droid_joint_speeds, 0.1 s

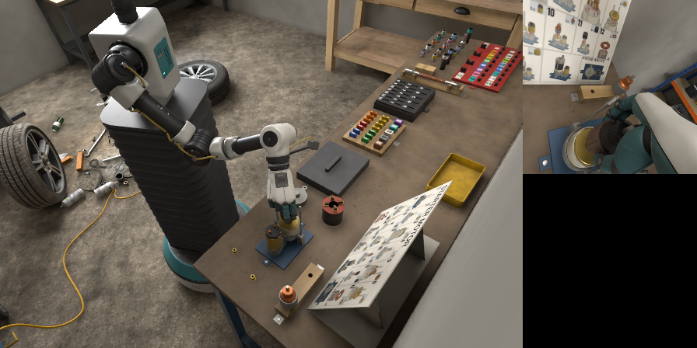R joints 35 1 79 -34 -98 61, 549 -336 150, 0 0 -100, 32 -95 0, 41, tips 15 17 124, 25 73 125, 7 73 125, -10 41 57, -21 40 52. Torso joints 441. Base. Camera 705 -924 970, -24 64 -73, 96 26 -10

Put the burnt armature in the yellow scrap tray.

[0.28, 0.01, 0.14, -0.04, -0.34, -0.25, 0.73, 0.000, 0.000, 0.000, 0.000, 0.000, 0.000, 0.000, 0.000, 0.000, 0.000, 0.000, 0.000, 0.000, 0.000, 0.000, 0.000, 0.000, 0.000, 0.00]
